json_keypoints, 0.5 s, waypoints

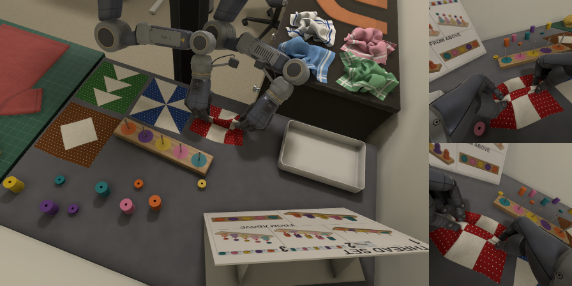R 424 84 15, 8 25 -96, 94 -34 -1, 0, tips 14 44 125, 16 55 127, 6 45 63, -10 43 56, -22 42 51. L 456 188 31, -16 -44 -88, -94 33 0, 0, tips 16 -39 123, 17 -53 124, 7 -45 63, -10 -43 56, -22 -42 51. Base. Camera 932 43 740, -49 8 -87, 0 100 9
{"right": {"points": [414.1, 53.4, 130.8, 414.7, 87.0, 15.2, 433.5, 80.1, 15.0], "thumb": [14.0, 43.8, 125.2], "index": [15.9, 55.4, 126.6], "middle": [6.1, 44.9, 62.9], "ring": [-9.9, 43.0, 55.8], "little": [-21.9, 42.0, 51.0]}, "left": {"points": [474.9, 240.3, 137.0, 446.5, 191.0, 30.9, 465.3, 184.3, 30.8], "thumb": [15.8, -39.4, 123.3], "index": [16.9, -53.2, 124.1], "middle": [6.6, -44.8, 62.7], "ring": [-9.7, -42.5, 56.1], "little": [-22.0, -41.9, 51.0]}, "base": [0.0, 0.0, 0.000]}

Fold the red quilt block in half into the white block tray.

{"right": {"points": [409.6, 51.1, 147.8, 411.9, 87.9, 33.1, 430.7, 81.0, 33.1], "thumb": [18.0, 72.8, 112.2], "index": [21.9, 24.4, 111.6], "middle": [6.1, 44.8, 62.6], "ring": [-10.0, 43.3, 55.7], "little": [-21.2, 41.1, 51.5]}, "left": {"points": [475.2, 238.1, 146.0, 447.3, 190.7, 38.9, 466.2, 184.0, 38.8], "thumb": [18.8, -67.8, 109.1], "index": [21.7, -27.0, 109.8], "middle": [6.5, -44.8, 63.1], "ring": [-9.8, -42.7, 56.0], "little": [-21.7, -41.9, 50.9]}}
